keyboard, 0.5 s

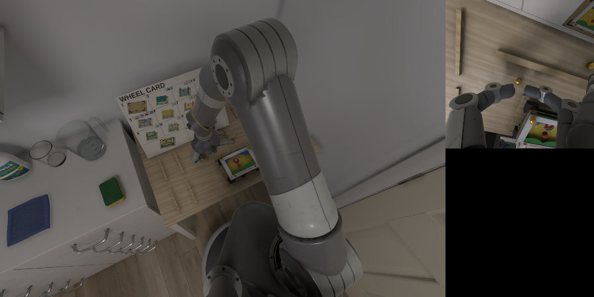R -70 829 406, 0 100 1, 74 0 67, 15, tips 0 -20 157, 30 125 157, 0 18 160, -30 125 157. Base. Head 20 62. Camera 861, 0 88 47, 100 0 0

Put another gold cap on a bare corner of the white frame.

> f19 s1 e1
